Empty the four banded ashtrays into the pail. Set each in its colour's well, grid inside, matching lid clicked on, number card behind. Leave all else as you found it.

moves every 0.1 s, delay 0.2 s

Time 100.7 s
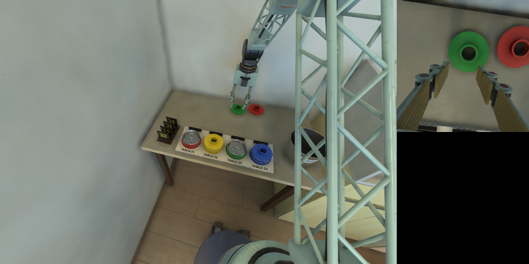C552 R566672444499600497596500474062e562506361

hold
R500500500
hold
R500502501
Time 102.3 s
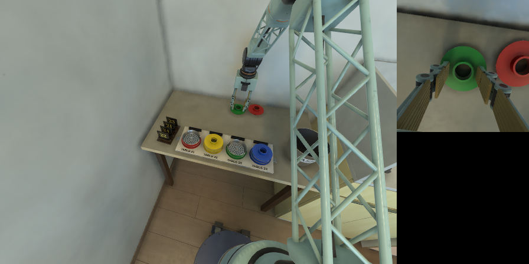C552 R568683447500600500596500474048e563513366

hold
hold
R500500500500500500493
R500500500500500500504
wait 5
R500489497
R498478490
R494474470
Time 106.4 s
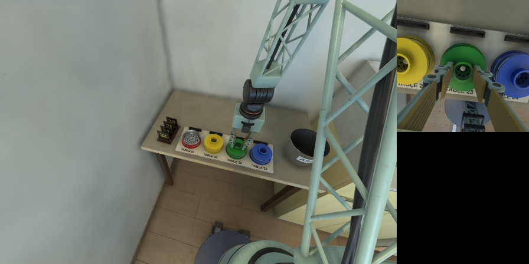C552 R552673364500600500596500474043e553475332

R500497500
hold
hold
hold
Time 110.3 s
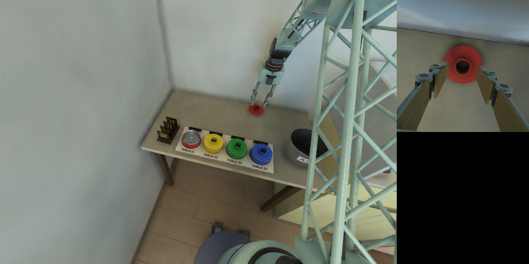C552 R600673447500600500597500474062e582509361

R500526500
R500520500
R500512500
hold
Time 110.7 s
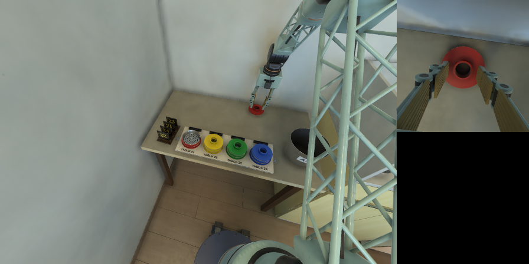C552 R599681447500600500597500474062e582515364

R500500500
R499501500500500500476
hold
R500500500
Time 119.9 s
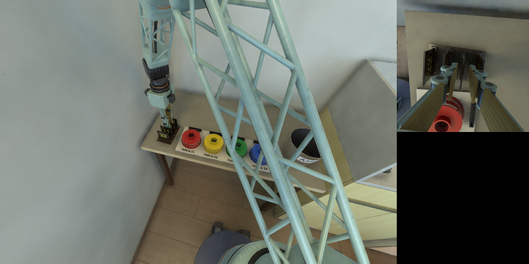C552 R456671401500600500533500595020e493495336

hold
hold
hold
hold
R500494500
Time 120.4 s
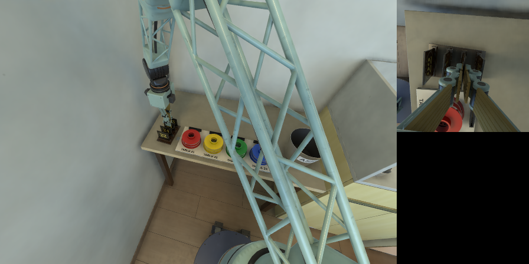C552 R456671401500600500533500595003e493495336

R500488500
R500485499
R500486499
R505484497500499500500
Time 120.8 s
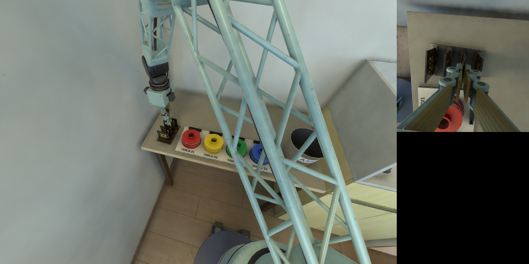C552 R456667401500600500533500595003e494492334

R512480494
R527476487500498500500
R542476482499496500500
R552482488499496500500
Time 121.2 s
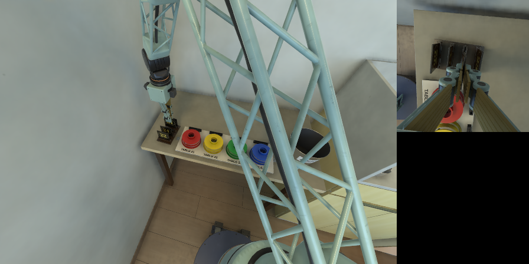C552 R462659398500600501531499595003e500485329

R555493498498497499500
R553507511
R548516518
R532520516500500498500
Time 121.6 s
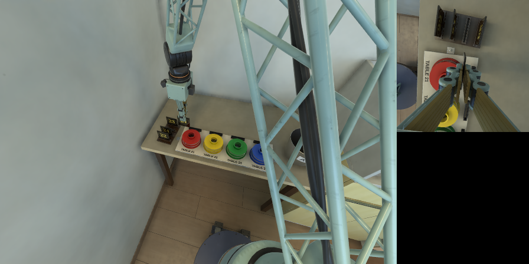C552 R485655396498600500526500597003e514478328

R517520509
R506515504
R501512501
R499507500
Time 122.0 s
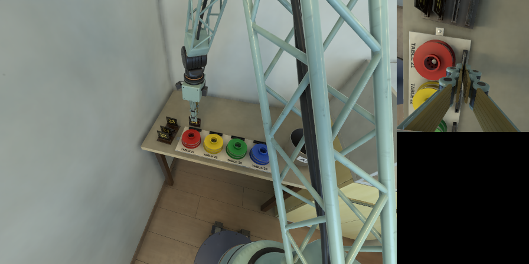C552 R495663401499600500526501597003e518483335

R500505500
hold
hold
hold
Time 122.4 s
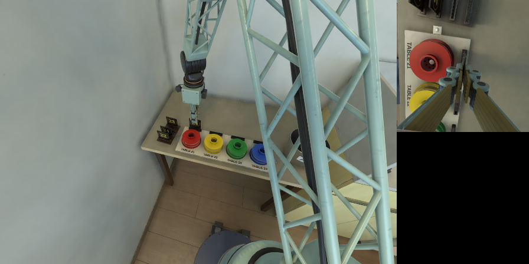C552 R495665401500600500526500597003e517484336

R500502500
R500504500
R500507500
R500507500
R500505500
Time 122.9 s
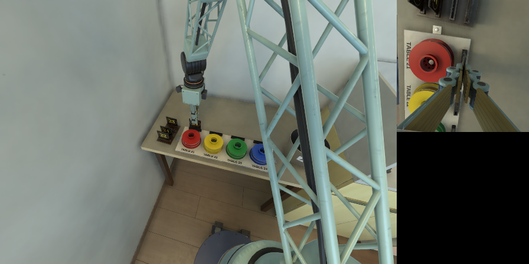C552 R495666401500600500526500597003e517485337

hold
R500500500
hold
hold
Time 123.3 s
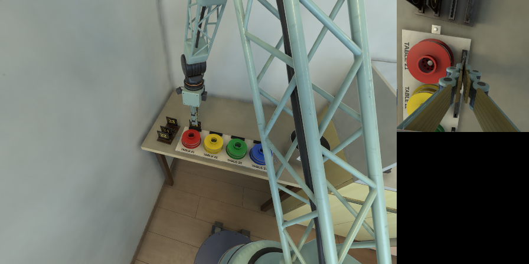C552 R495668401500600500526500597003e516486338

R500503500
R500506500
R500506500
R500504500500500500517
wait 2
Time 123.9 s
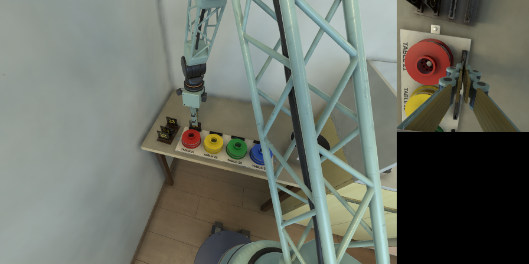C552 R495670401500600500526500597003e516487339

hold
hold
hold
R500498500
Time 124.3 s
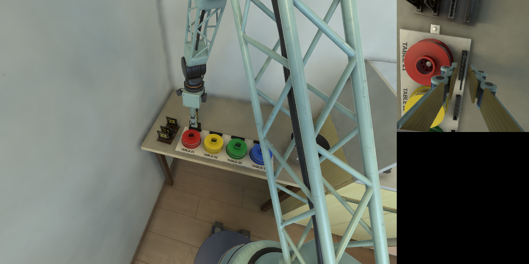C552 R495670401500600500526500597023e516487339

R500489500
R499479499
R491473496
R481475493
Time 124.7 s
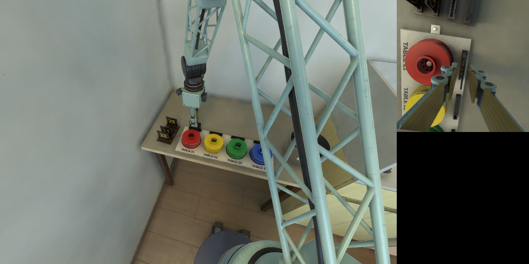C552 R495667401500600500526500597023e517484336

R466484486500501500500
R453494481500502500500
R446502479499503500500
R446504478499503500500
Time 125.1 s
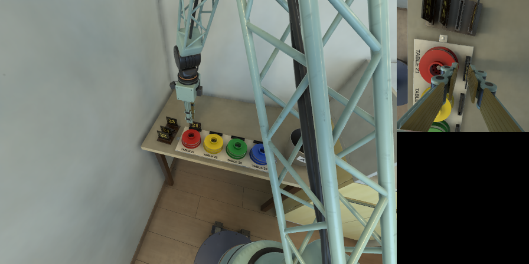C552 R484658396500600501527499596023e509480328

R447505479
R449505479500502501500
R460504484
R473502489499501502500
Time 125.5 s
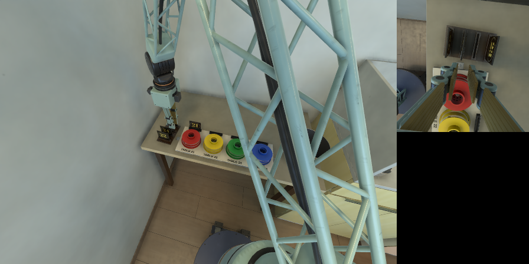C552 R460660387501600501531499595023e495482323

R487501495499501502500
hold
hold
hold
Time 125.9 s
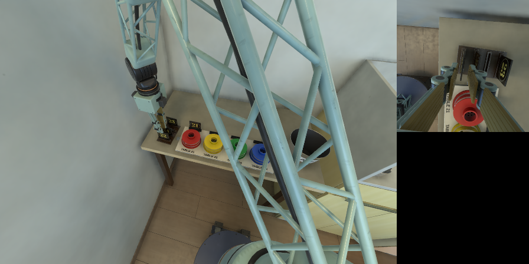C552 R450661383501600501533499595023e490483322

hold
hold
R500500500
R500506500
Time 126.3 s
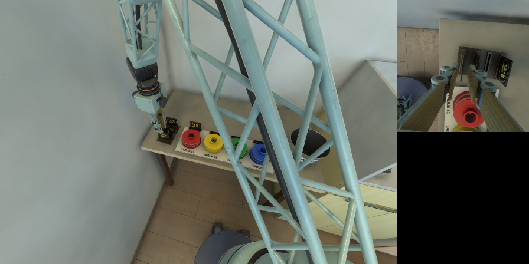C552 R450661383500600500533500595023e491483322

R500517500
R500524501
R500524500
R500516500
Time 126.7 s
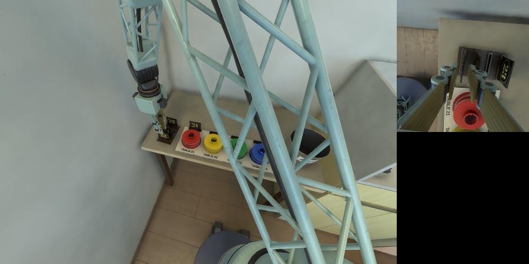C552 R450665383500600500533500595023e489487325

R500507500
hold
hold
R500500499500500500477
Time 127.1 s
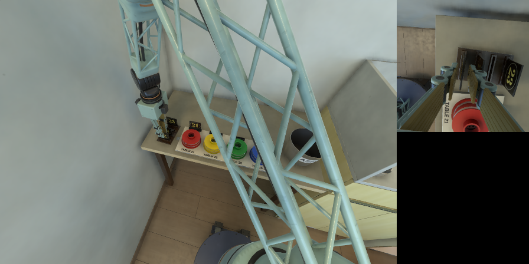C552 R450671383500600500533500595023e487489327

hold
R500500500
hold
hold
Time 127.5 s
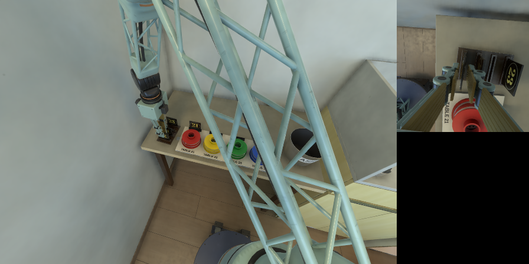C552 R450671383500600500533500595005e487489327

hold
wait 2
R500494500
R500488500
R500486500
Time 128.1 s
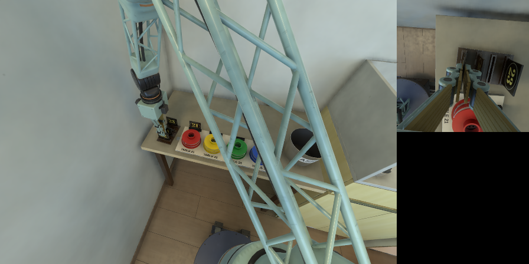C552 R450670383500600500533500595003e488489326

R501486500
R506483499
R514479498500499500500
R530477496500498500500
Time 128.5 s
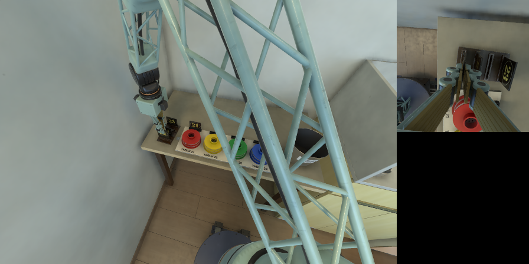C552 R451663383500600500533500595003e491484323

R544474495499497500500
R552474494499497500500
R554476494499498499500
R556482497499498498500
